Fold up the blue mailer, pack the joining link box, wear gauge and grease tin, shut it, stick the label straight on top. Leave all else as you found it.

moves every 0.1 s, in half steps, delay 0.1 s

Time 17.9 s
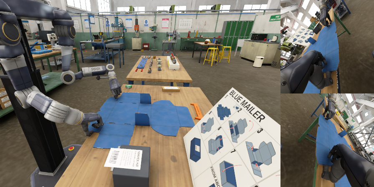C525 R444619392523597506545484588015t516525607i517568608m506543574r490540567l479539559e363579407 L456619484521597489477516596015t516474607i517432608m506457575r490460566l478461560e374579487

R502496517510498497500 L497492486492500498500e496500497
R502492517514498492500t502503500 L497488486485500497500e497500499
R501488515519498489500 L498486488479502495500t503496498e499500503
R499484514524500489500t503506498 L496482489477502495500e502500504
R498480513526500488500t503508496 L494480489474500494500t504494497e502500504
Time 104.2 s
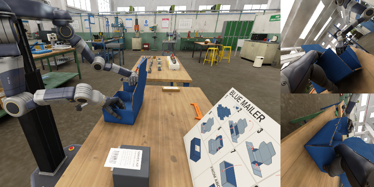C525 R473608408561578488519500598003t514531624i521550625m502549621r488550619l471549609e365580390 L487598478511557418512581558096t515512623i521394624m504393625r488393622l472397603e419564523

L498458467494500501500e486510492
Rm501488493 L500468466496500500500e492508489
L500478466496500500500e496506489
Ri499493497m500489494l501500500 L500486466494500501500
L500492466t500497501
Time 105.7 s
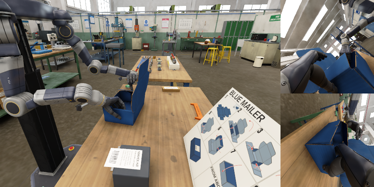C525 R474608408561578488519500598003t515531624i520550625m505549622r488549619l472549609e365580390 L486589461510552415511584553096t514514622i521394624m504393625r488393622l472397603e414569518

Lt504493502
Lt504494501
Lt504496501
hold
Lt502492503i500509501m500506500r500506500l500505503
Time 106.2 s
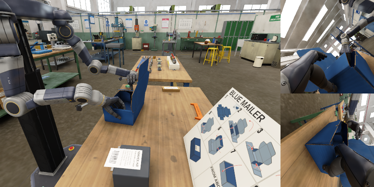C525 R474608408561578488519500598003t515531624i520550625m505549622r488549619l472549609e365580390 L487589461510552415511584553096t514511623i521394624m504393625r488393622l472397603e414569518

L495504496500502500500t501492502i500515501m500512500r500512500l500510505
L497508499502502499500t501492502i500514500m500512500r500511500l500510505
Rt504528489m500490493 L497508499503500501500t501495502i500511500m500512500r500511500l500510503
L496508497504500500500i500506500m500510500r500511500l500504502
Rm501488493r500498499 L496508497506500499500t501490502i500502500m500499500r500507500l500502501
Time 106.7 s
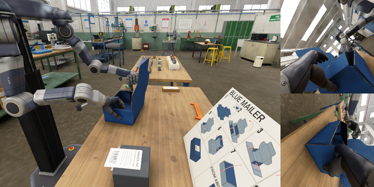C525 R473608408561578488519500598003t514531624i520550625m504549622r488549619l472549609e365580390 L486590462510553416512583554085t514509624i521411625m504407625r488406622l473409608e415568518

Rm503486491 L499508498506500499500t502488502i500501500m500496500
L498508496508500498500
Rm502488492l499500500 L497506495510500497500
Rl501500500 L496506493512500498500
L496506493514502497500
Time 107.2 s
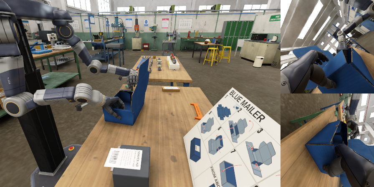C525 R473608408561578488519500598003t514531624i520550625m504549622r487549619l472549609e365580390 L487592462511560421513578561076t514502625i521415625m504407625r488413622l473411609e414569519

L496506493516502496500
L496508493517500498500
L496508493519500497500
L496510493522500495500t502495500i500502500m500502500r500502500l500502500
L495510491527500495500e495498512
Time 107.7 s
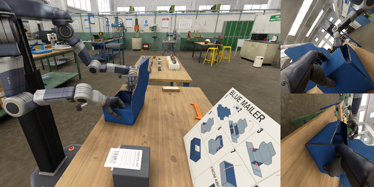C525 R473608408561578488519500598003t514531624i520550625m504549622r487549619l473549609e365580390 L486594461514573433516565574073t514499625i521415625m504407625r488413622l473411609e412569520

L495510491530500493500
L494508489532500492500t502496500i500503500m500502500r500502500l500502500
L495508487534498491500t501496500m500503500r500503500
L493510488534498488500i500503500l500503500
L493512488532498487500t502495500i500503500m500503500r500503500
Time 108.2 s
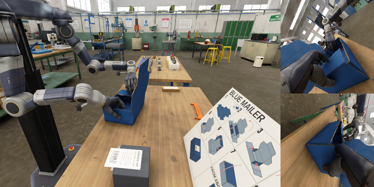C525 R473608408561578488519500598003t514531624i520550625m504549622r487549619l473549609e365580390 L486597460520587454519542589067t514496625i521418625m504411625r488416622l473415610e411569522

L494514489529498486500t502494500l499502500
L494516489529498486500t502493500i500503500m500503500r500503500l499502500
L495518491529498486500t502493500i500503500m500503500r500503500l500503500
L495518491523500488500t502492500i500503500m500503500
L494512494512500493500t502490500i500504500m500503500r500503500l500503500
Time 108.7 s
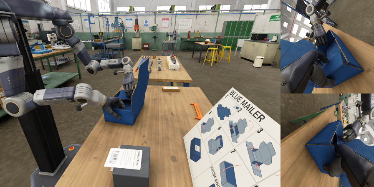C525 R473608408561578488519500598003t514531624i520550625m504549622r487549619l473549609e365580390 L486601459533593483521510597060t513494624i521423625m504415625r488421622l473419609e409570521

Lt502488500i500504500m500504500r500503500
Lt502487500l500502500
Lt502491500i500501500m500501500
Lt503494500i500499500
L496506497499502498500t503489500i500502500
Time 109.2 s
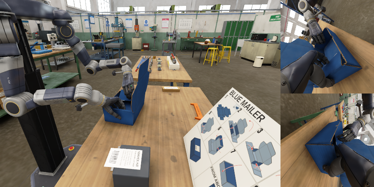C525 R473608408561578488519500598003t514531624i520550625m504549622r487549619l473549609e365580390 L486602459536593487521506598056t513493624i521425625m504419625r488424622l473422609e408571521

L496512497501500493500t503481499i500506499m500502499
L496518500501500490500t503480499m500503499
L496520500500500488500t503477497i500509498m500506499r500504500l500504500
L494520501499500489500t504477497i500510498m500506499r500505500l500505500
L494518501496502489500t505477497i500510499m500506500r500505500l500505500
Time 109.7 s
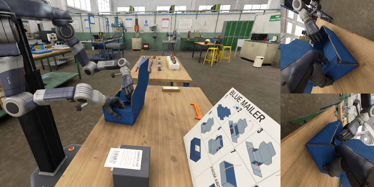C525 R473608408561578488519500598003t514531624i520550625m504549622r487549619l473549609e365580390 L486604460544589488520503598046t512487624i521430624m504424624r488427622l473425609e404572520

L495518498496502489500t506476497i500509499m500505500r500504500l500504500
L495516498497500490500t506476496i500509498m500505500r500504500l500504500
L495514498497500490500t506475495i499509498m500505499r500504500l500504500
L495514498496502493500t507475494i499510497m500505499r500504500l500504500
L495514498496502493500t507475494i500511497m500504499r500504500l500504500
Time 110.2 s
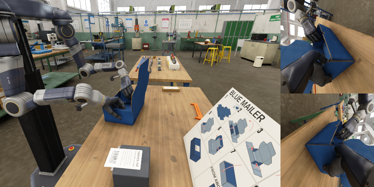C525 R473608408561578488519500598003t514531624i520550625m504549622r487549619l473549609e365580390 L486606462554583487520503598029t511479623i521437624m504432624r488433622l473431609e397575518

L495514498497502495500t508475494i500512497m500503500
L495512498497502495500
L496512500496502497500t509476494i499513496
L496512502496502497500t509473492i499518494m500505499r500503500l500503500
L496512502496502497500t509472491i499520493r500504500l500504500
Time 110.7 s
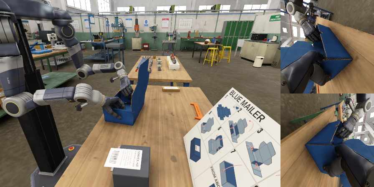C525 R473608408561578488519500598003t514531624i520550625m504549622r487549619l473549609e365580390 L487607464559579484521504598022t511474623i521436625m504436623r488437622l473435609e393577516

L497510504496500500500t509472491i499521493m500505499r500504500l500504500
L497510504t510472490i499522492m500504499
L498508505m500505499
L499508507496500502500t512474491i500523491m500505498r500506498
L499508507
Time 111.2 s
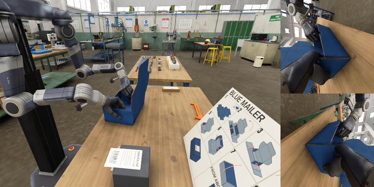C525 R473608408561578488519500598003t514531624i520550625m504549622r487549619l473549609e365580390 L487608465560578482521506598015t510469622i519438625m504439624r488441622l473439609e391577515

Rt503528490m501488493l501499500 L499508507
hold
L498506505
Rt504528489m500490494r501498499l500499499
R498506501507502501500 L501506506496502502500t513477492m501506498r501504498
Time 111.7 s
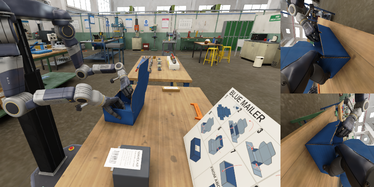C525 R473608408561578488519500598003t514532624i520551625m504550622r487550619l474549609e365580390 L487608465560578482521507597014t510468622i520439625m504439623r487441622l473439609e391577515

R501508497521504497500m501488493l499499500 L507508505485504506500
R504508491533508493500m503486491 L515508506475504509500
R506510490537510493500 L521510505471504509500m500505497r500506498
R507514487536510494500t506528489i500494497m501488492 L521512505472504506500
R506518485531508494500i500495498m500489493 L518514504476504506500t513478492i500519492m500506497r500508497l500503499
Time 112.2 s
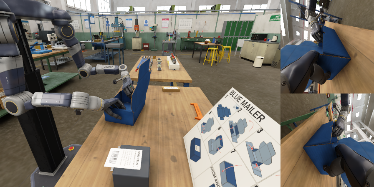C525 R474608408565576502522478595004t512531624i520549624m505550623r488552620l472554611e364580392 L489608465555576466525524594012t511467622i520441625m505439624r487439622l473438610e396576518

R506520485523508496500 L514516504482502505500e520492512
R506524485518506499500t507532486i499486493m498494498r501497499l500492497 L511520503489498504500
R507530487 L509524504491496505500
R507536487510504501500 L508530502t508476491i500515494m500503499r501508497l500505499
R508540489510506501500 L510536501
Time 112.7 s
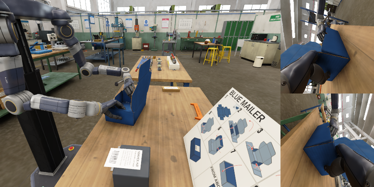C525 R474608408568573510523466591003t509533623i524549624m504552624r488556622l471561612e363580394 L490609465553573456527535590010t510466621i521442625m505439623r487438623l472435610e399574520

R509546488 L509542500497498506500
R509550488 L508544498t509480493r501507497l501506499
R511550487 L507542496498498508500i498510495
R512546489508502507500 Ll501507499
R512546489t512528489i495487493l505487497 Lt511483494r501506498l501506499
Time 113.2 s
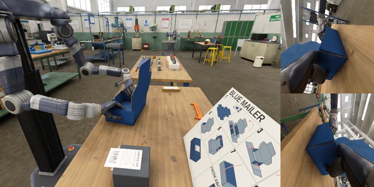C525 R473609408569572510523465591001t505535621i524549624m504553625r488557622l468563612e363580394 L490610466553572456525536590003t506461619i520446623m505441623r487437622l472430610e400574520

Ll501506499
Rt508519494i496491495m501494497r500496498l501495499 Lt507489496i500507497r500504499l501504499
Rt502504499i498498499m500498499r500499500l501498500 Lt502498500i500502500m500501500r500501500l500501500
Rt501498500i500501500m500501500r500501500l500501500 Lt500501500i500499500m500499500r500499500l500499500
Rt502497501i501502500m500502500r501502500l501501500 Lt501502501i500498500m500498500r500498500l500499500
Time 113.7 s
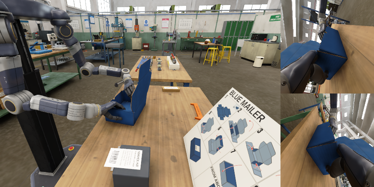C525 R473611408568573510525464590003t503534621i524550624m504554625r487559623l468566612e363580394 L490611466552573456524537590004t505462619i520446624m505440623r487436623l472429610e400574520

Rt502497501i501503500m500503500r500503500l501502500
Rt503496501i501507500m500507500r500506500l502504499 Lm500499500
Rt507493502i500514501m500509500r500506499l502507498
Rt508495502i498515501l503504497 Lt502498499
Rt506499501i495512500l503500498
